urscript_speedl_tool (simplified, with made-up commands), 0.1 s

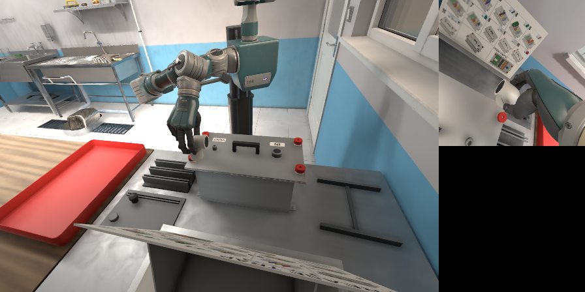R -103 334 477, 1 100 -2, -27 -2 -96, 29, tips 15 22 124, 25 67 125, 6 66 125, -10 43 57, -22 41 52. Base. Camera 587, -5 58 81, 100 9 0

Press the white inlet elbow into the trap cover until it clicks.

speedl(in_tool([0.213, -0.099, -0.029, 0.00, 0.00, 0.00]), a=5)
rq_move(217)
set_thumb([0.000, 0.000, 0.000])
set_index([0.000, 0.000, 0.000])
set_middle([0.000, 0.000, 0.000])
set_ring([0.000, 0.000, 0.000])
set_little([0.000, 0.000, 0.000])
set_base([0.000, 0.000, 0.00])
